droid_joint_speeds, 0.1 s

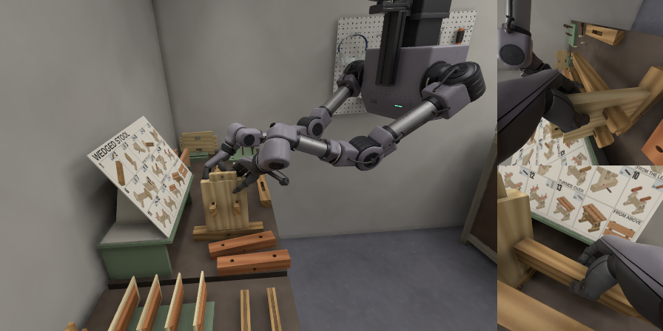R joints 51 -11 48 -8 -60 29, 752 -131 935, 7 28 -96, 96 -26 -1, 26, tips 16 25 124, 22 67 125, 5 66 125, -12 66 122, -32 66 109. L joints 49 -12 65 37 -82 -114, 714 25 992, 68 -22 -70, 34 94 3, 18, tips 15 -29 124, 22 -63 125, 5 -63 125, -12 -63 121, -30 -58 109. Torso joints 624. Base. Camera 922 779 1416, -29 -87 -40, -94 34 -5

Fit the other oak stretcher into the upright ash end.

[0.01, -0.01, -0.03, -0.01, 0.01, 0.01, 0.88, 0.000, 0.000, 0.000, 0.000, 0.000, 0.000, 0.000, 0.000, 0.000, 0.000, 0.000, 0.000, 0.000, 0.000, 0.000, 0.00, 0.00, 0.00, 0.00, 0.00, 0.00, 0.96, 0.000, 0.000, 0.000, 0.000, 0.000, 0.000, 0.000, 0.000, 0.000, 0.000, 0.000, 0.000, 0.000, 0.000, 0.000, 0.000, 0.000, 0.000, 0.00]
